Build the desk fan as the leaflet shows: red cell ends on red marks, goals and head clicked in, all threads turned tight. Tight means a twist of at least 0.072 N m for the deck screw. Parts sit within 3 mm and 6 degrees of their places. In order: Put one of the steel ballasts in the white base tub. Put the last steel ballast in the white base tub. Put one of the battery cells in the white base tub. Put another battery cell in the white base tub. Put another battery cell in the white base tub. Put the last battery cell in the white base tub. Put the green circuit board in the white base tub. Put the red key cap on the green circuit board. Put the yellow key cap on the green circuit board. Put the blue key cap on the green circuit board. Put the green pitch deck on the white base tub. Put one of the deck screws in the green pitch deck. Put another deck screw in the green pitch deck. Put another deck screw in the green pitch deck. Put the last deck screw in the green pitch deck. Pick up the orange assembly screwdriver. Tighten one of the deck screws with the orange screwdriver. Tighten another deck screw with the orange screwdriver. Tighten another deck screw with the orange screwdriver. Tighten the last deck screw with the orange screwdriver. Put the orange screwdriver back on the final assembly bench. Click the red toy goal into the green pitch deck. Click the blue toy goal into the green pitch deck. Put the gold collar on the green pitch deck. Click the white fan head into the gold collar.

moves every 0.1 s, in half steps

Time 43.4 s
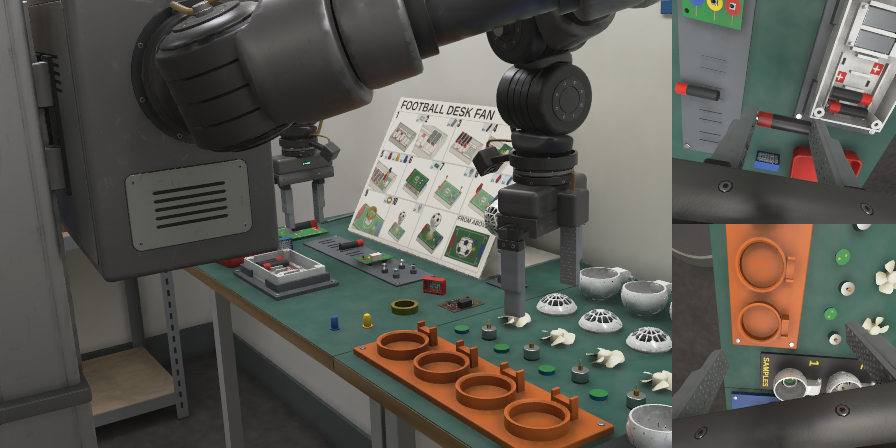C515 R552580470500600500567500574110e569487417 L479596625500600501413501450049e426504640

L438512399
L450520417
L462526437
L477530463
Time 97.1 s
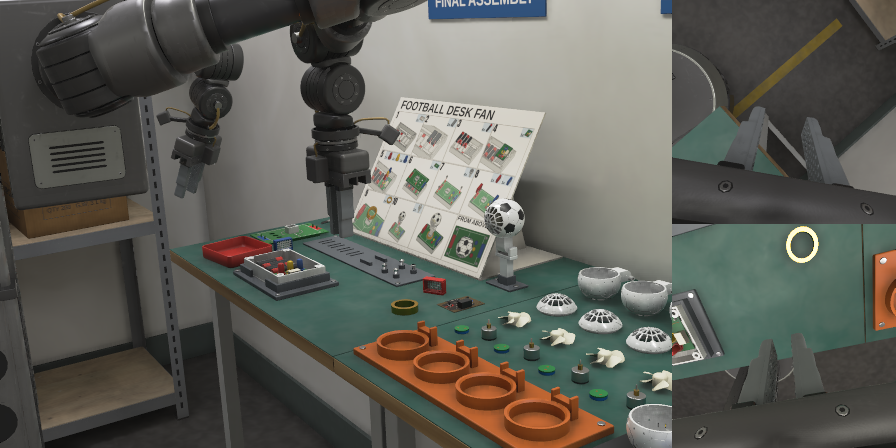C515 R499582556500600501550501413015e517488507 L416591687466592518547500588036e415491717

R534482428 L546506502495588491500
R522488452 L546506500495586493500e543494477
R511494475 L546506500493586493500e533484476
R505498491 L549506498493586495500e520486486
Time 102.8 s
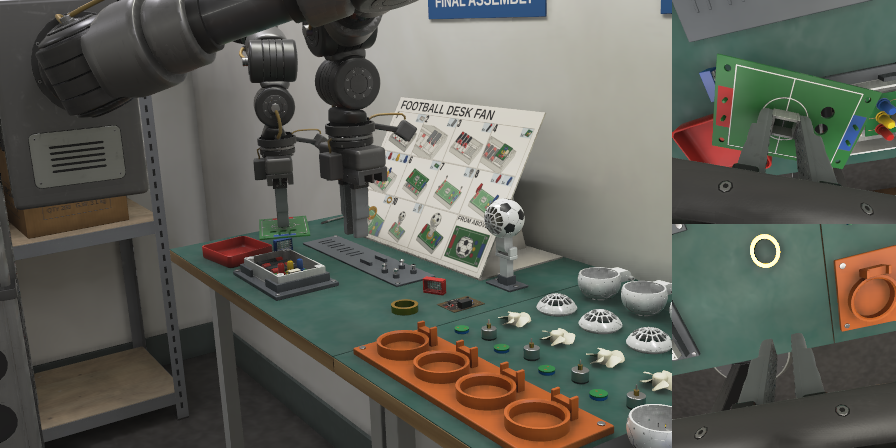C515 R503580547500600500549500413015e515487493 L470596627500600500515500401022e459502681

L500502405500440500500e546506413
L499506413500452500500e539500416
L500510425500468500500e531488419
L500516450500484500500e520492442
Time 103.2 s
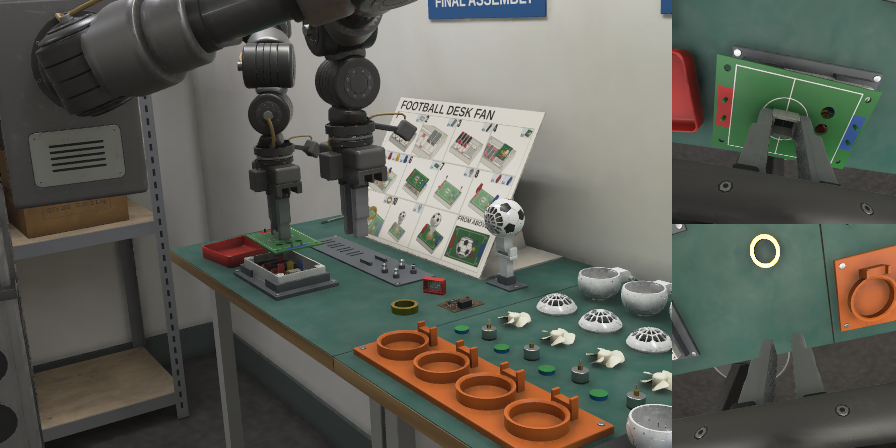C515 R503580547500600500549500413015e515487493 L470597610500600500547500412022e467501664

L499520474
L501512492
hold
hold
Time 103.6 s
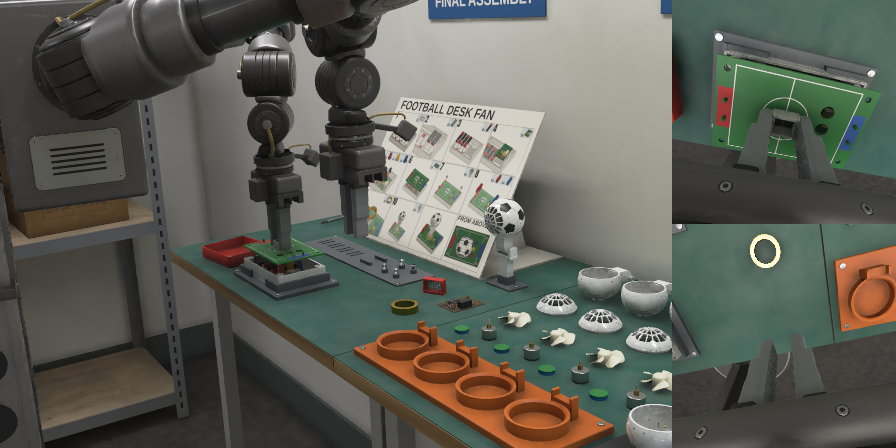C515 R503580547500600500549500413015e515487492 L470600606500600500549500413022e468502660

hold
hold
L498508502500498500500
L498516502
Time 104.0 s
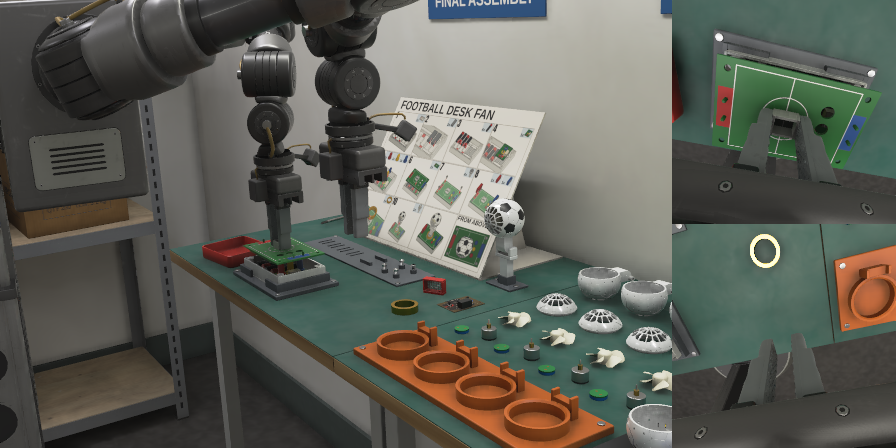C515 R503580547500600500549500413015e515487492 L470600606500600500549500413022e468503660

L498520502
L500518500
L500516500
L500514500
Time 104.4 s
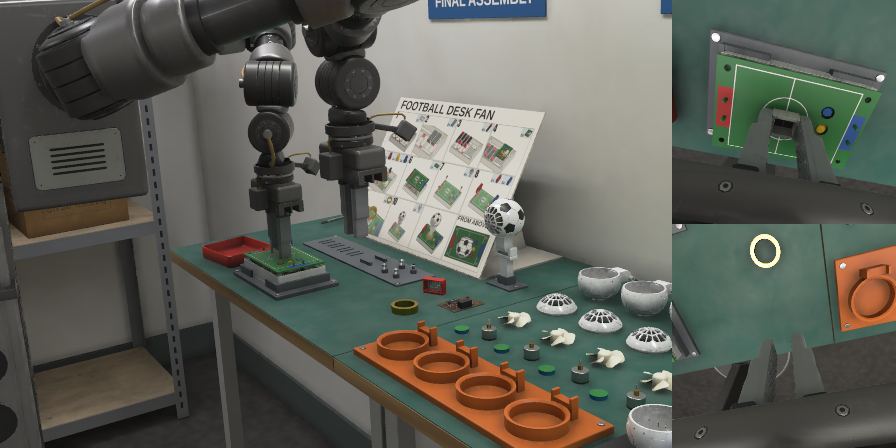C515 R503580547500600500549500413015e515487492 L470604606500600500550500413022e469506660

L500510500
hold
hold
L500502500500500500510
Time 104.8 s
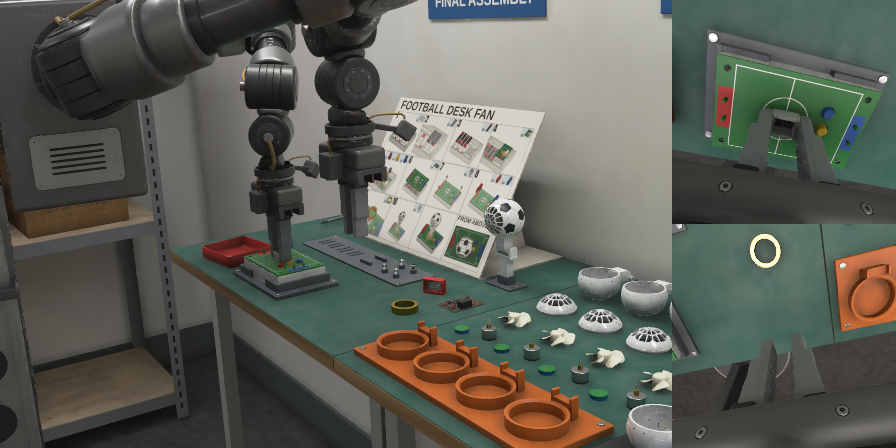C515 R503580547500600500549500413015e515487492 L470605606500600500550500413022e469507660

L500502500500500500506
hold
hold
R501502508500500500506 L500492500
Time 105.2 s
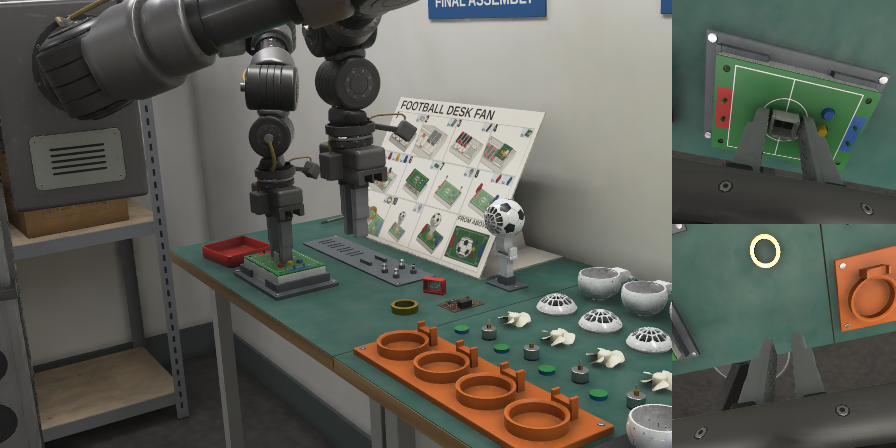C515 R503580547500600500549500413015e515487492 L470605606500600500550500413028e469507660

R505504525 L498480500
R509512552 L497464510
R516520583 L495448526
R522526610e514516607 L489440555
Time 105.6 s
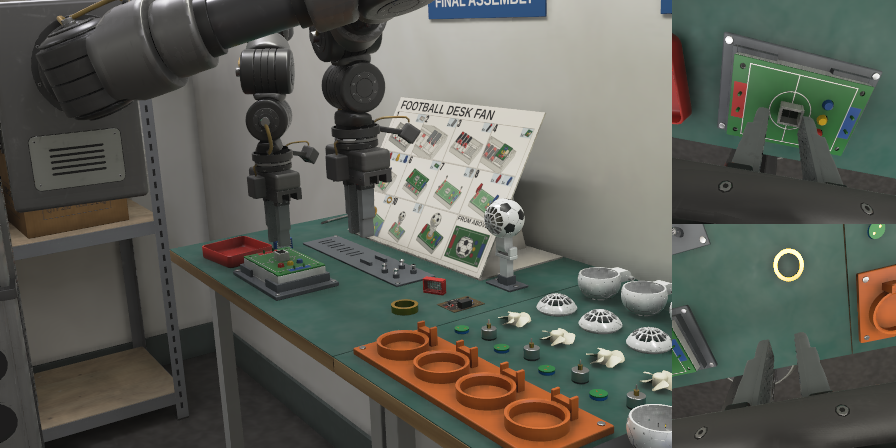C515 R505583559500600500549500413021e517489502 L469597609500600500550500413028e467502662

R526528626e506514624 L479444586
R525530632 L472454609
R525534634 L468464621
R525540630 L470468625500500500500e414466618
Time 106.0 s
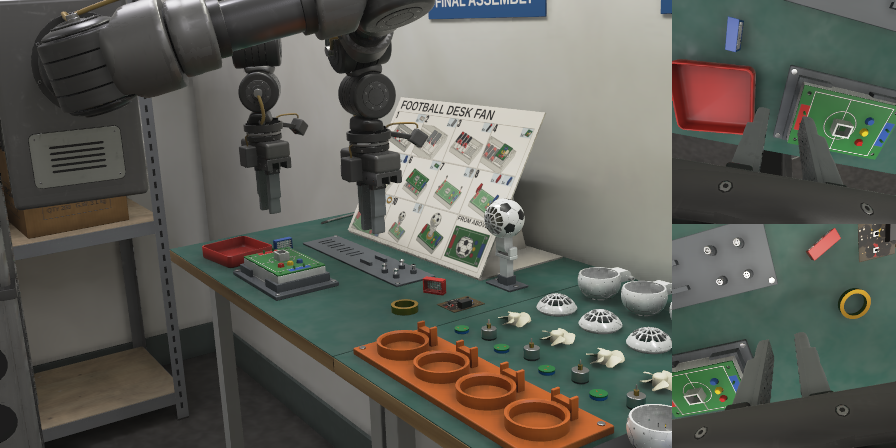C515 R511590585499600500550500413021e517493527 L464588631500600500550500413028e457493682

R525550620 L470472625
R522560598 L470472621
R515566569 L471474617
R509562539 L472476605
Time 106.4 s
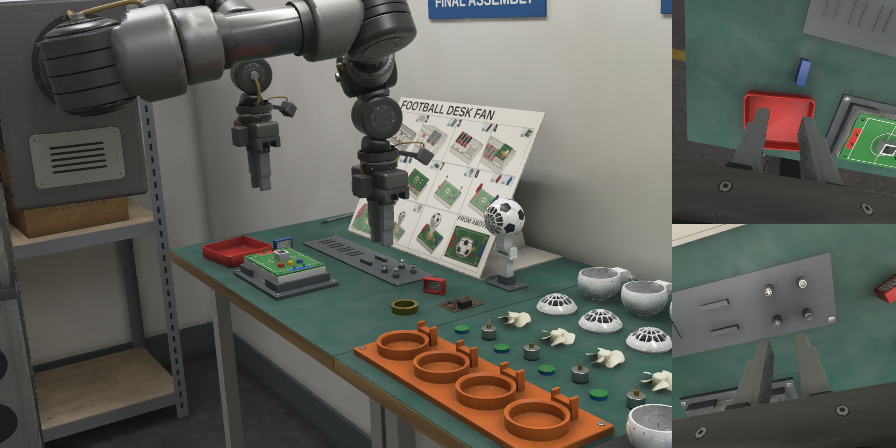C515 R514602603499600500549500413021e513503547 L458583656500600499550499413028e437489703

R504548515 L479480586e418490556
R504528502 L484484562e439490536
R502512498 L489490541
L495494524
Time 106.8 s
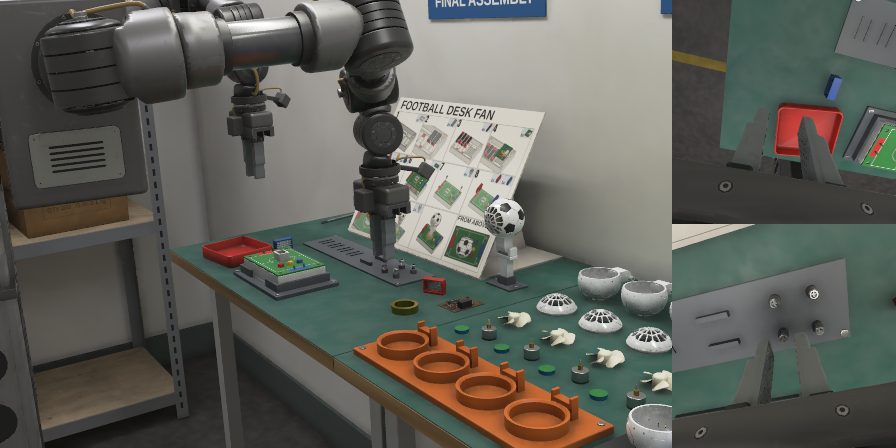C515 R515607604500600500549500413021e512508550 L455580667500600500550500413028e423488712

L498498512
hold
hold
hold
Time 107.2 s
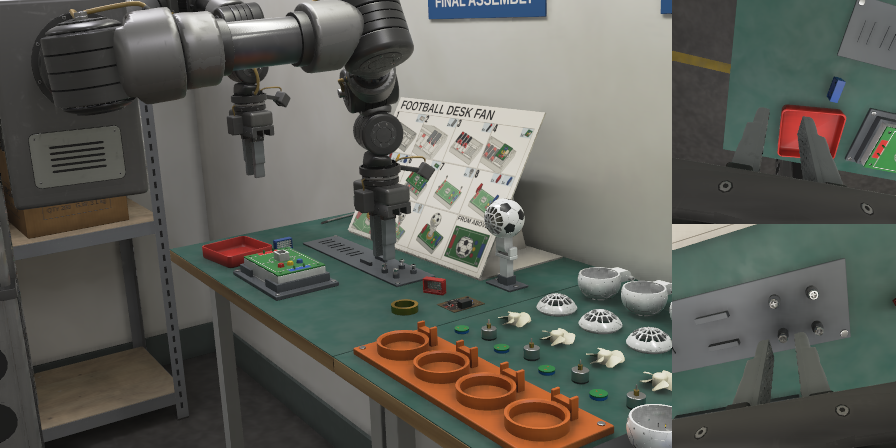C515 R515607604500600500549500413021e512508550 L455580668500600500550500413028e422488713

R500508500
R500518502
R500522502
R500518502
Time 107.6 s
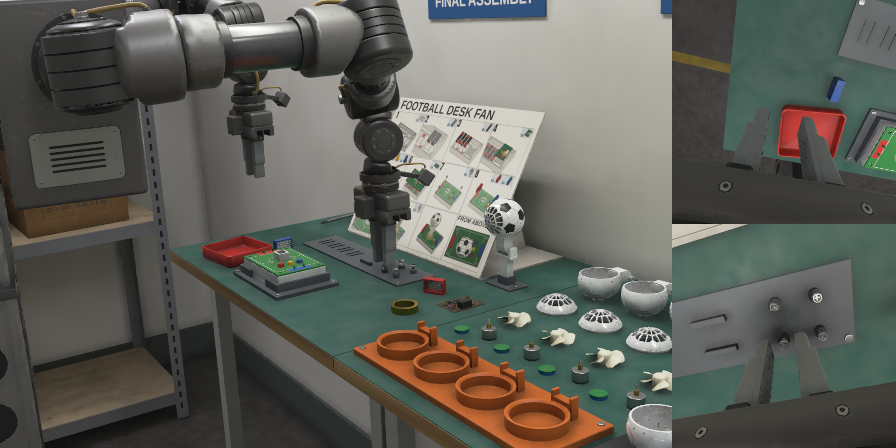C515 R515610604500600500550500413021e512511551 L455580668500600500550500413028e422488713

R500510500
R500504500500500500478
hold
hold
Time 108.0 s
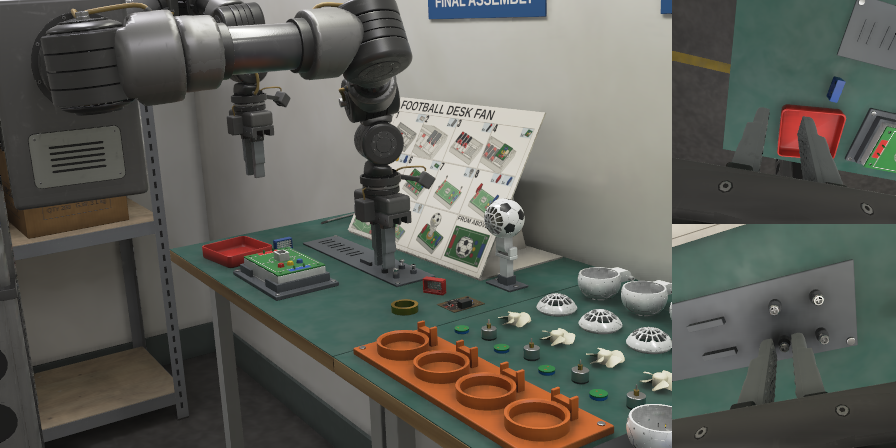C515 R515611604500600500550500413016e512512551 L455580668500600500550500413028e422488713

hold
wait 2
R500498500
R500488500
R498474500
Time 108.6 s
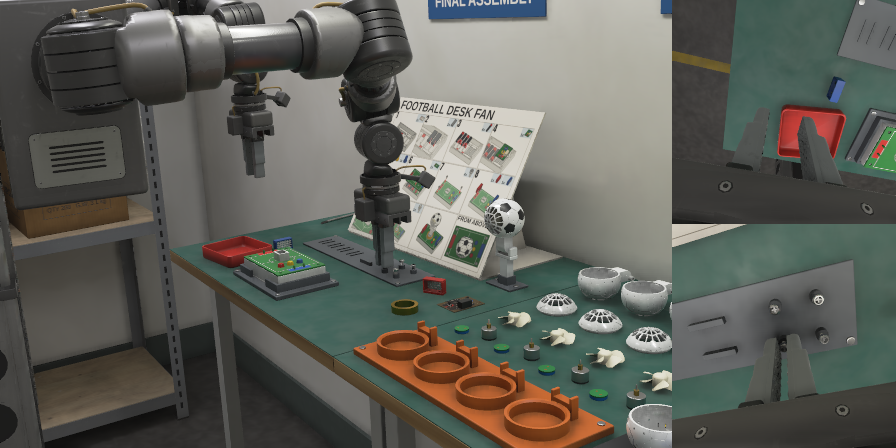C515 R515610605500600500550500413008e512511551 L455580668500600500550500413028e422488713

R488452500
R471438502
R436438508
R401450513e488462519
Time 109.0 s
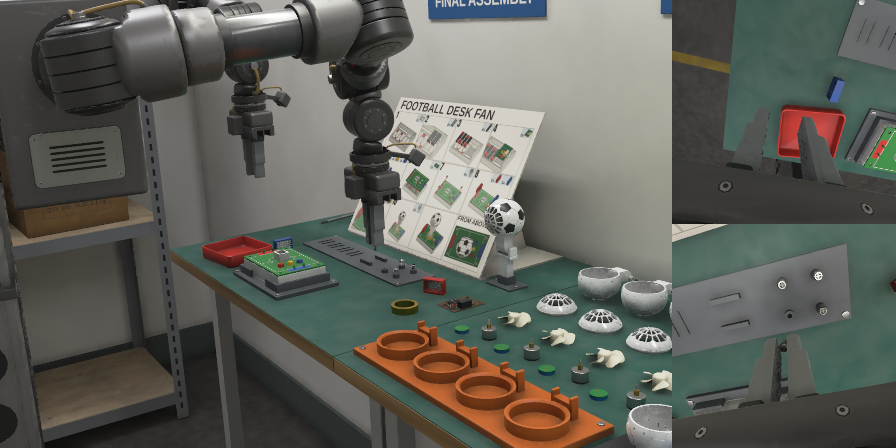C515 R509599605500600500549500413008e512504550 L455580668500600500550500413028e422488713

R379472519e479478538
R370488520
R370498520
R374500520
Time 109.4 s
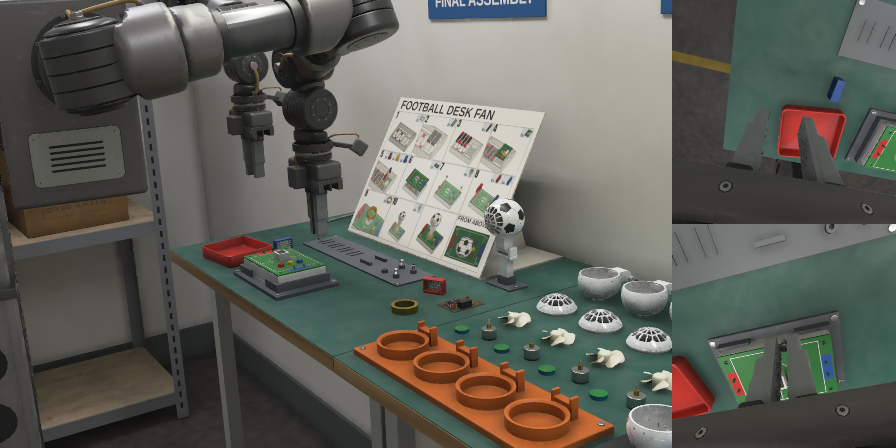C515 R484596609500600500549500413008e507501559 L455580668500600500550500413028e422488713

R379502519
R387504516
R405508514
R424514510
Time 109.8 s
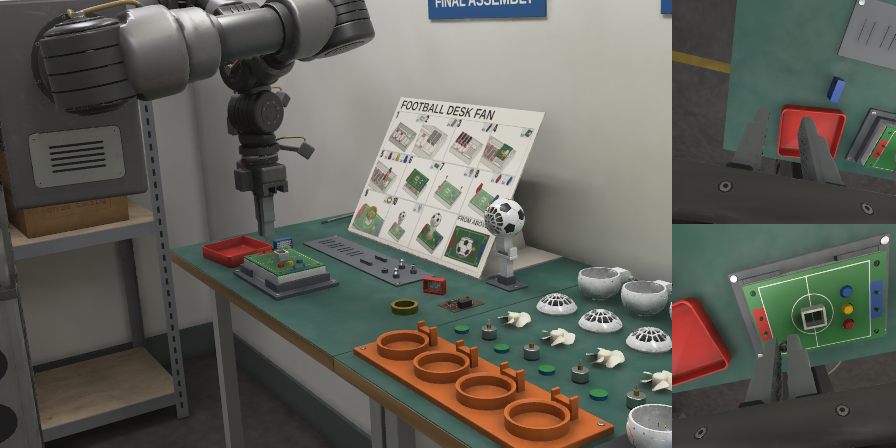C515 R462597613500600500549500413008e499504571 L455580668500600500550500413028e422488713

R453520506
R479520503
R496514501
hold
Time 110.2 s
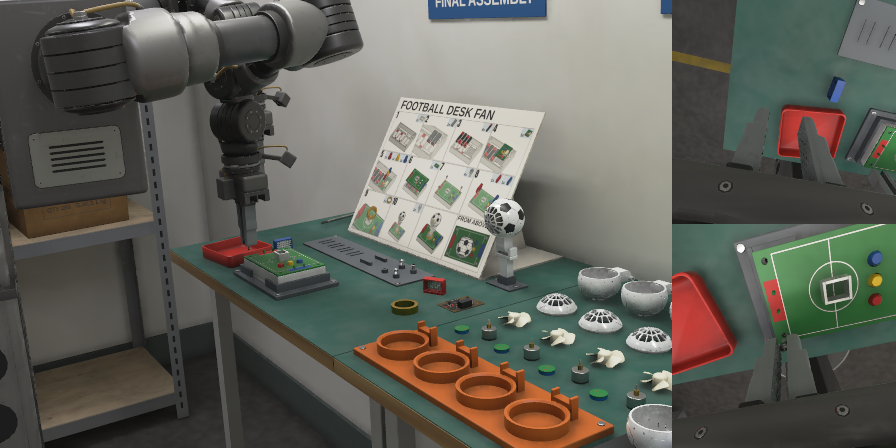C515 R455600614500600500549500413008e496508575 L455580668500600500550500413028e422488713

hold
hold
R500506498
R502514498
R502518500
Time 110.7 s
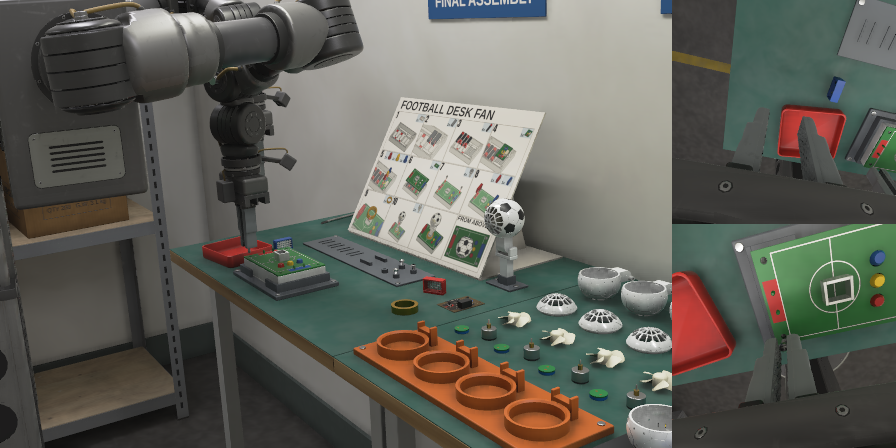C515 R456601614500600500550500413008e496509575 L455580668500600500550500413028e422488713

R500518500
R498516500
R500512500
R500508500
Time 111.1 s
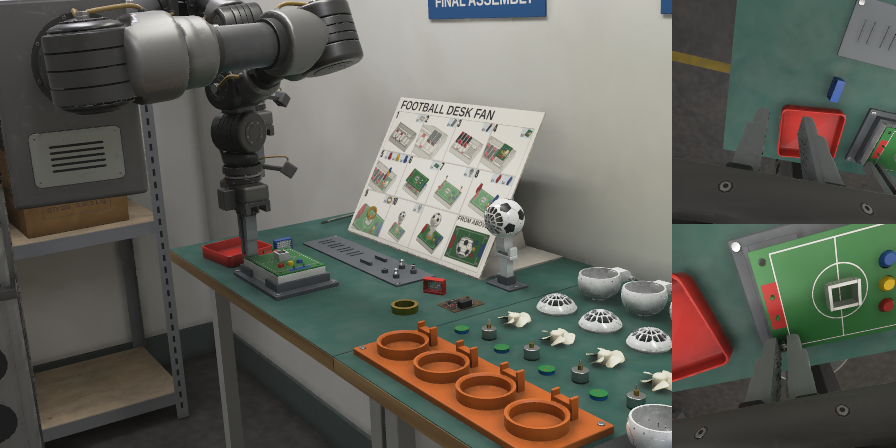C515 R455605614500600500550500413008e495511576 L455580668500600500550500413028e422488713

hold
hold
R500502498500498500510
R500502498500498500507
hold
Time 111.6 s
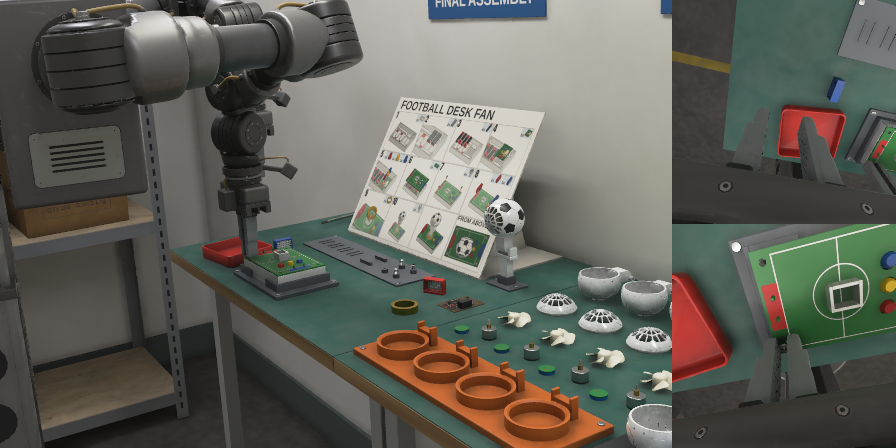C515 R456605614500600500550500414015e495511576 L455580668500600500550500413028e422488713

hold
R502492500e500486500
R504478499
R521468493502500500506
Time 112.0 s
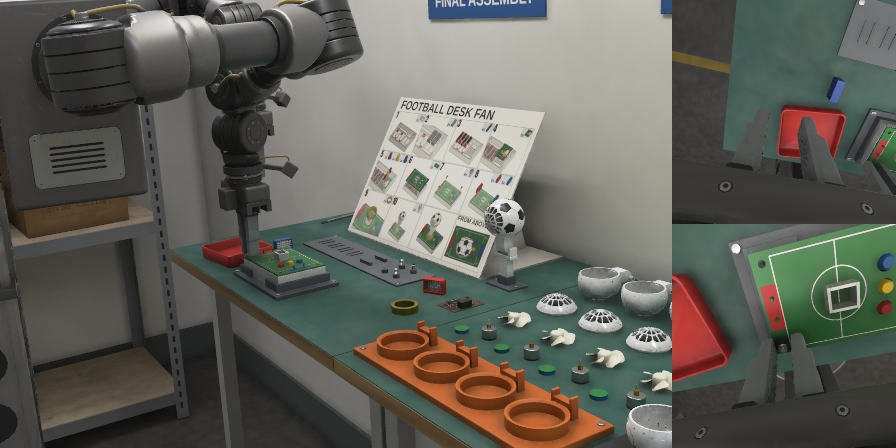C515 R456604614500600500550500414015e495509575 L455580668500600500550500413028e422488713

R552468485
R581478478
R598486474
R609494472
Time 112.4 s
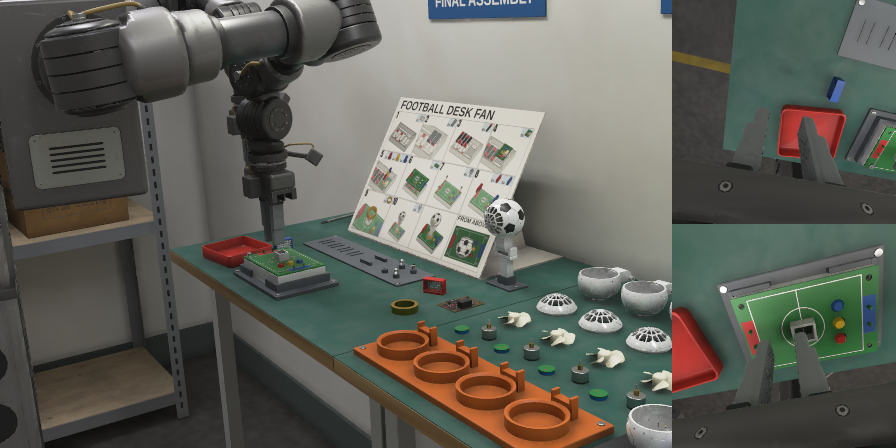C515 R470599610500600501550501414021e503505565 L455580668500600500550500413028e422488713

R619498469
R623500466
R628500464
R627502466e526488441
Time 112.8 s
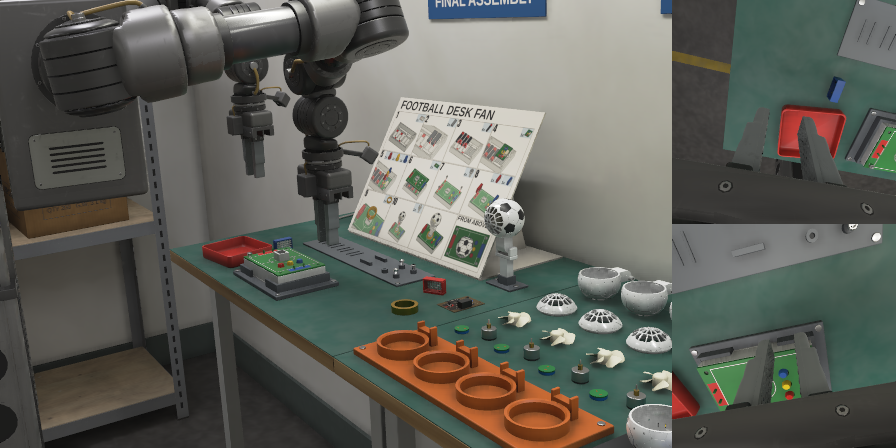C515 R494598603500600501550501414021e512503550 L455580668500600500550500413028e422488713

R623508468
R607518471
R582530476
R554536485
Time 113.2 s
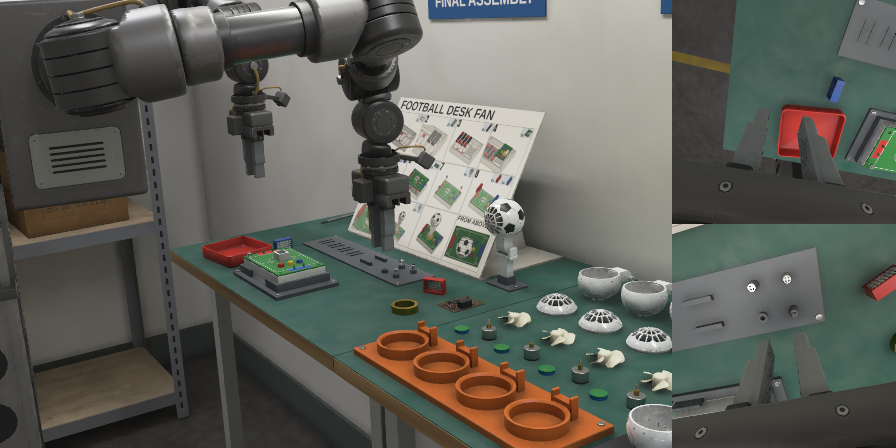C515 R516602597499600501550501414021e515504542 L455580668500600500550500413028e422488713

R525534493
R506522499
hold
R500502500
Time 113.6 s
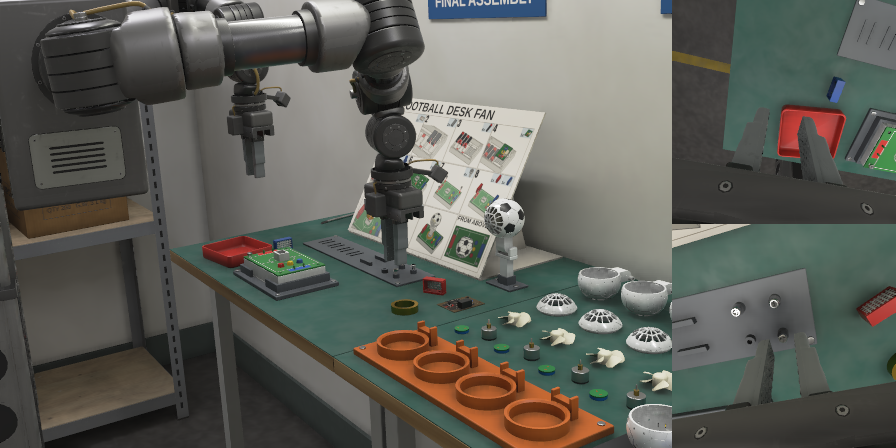C515 R519607596500600501550501414021e515508542 L455580668500600500550500413028e422488713

R500500500
hold
R500500500
R500508502498502500500
R500516502
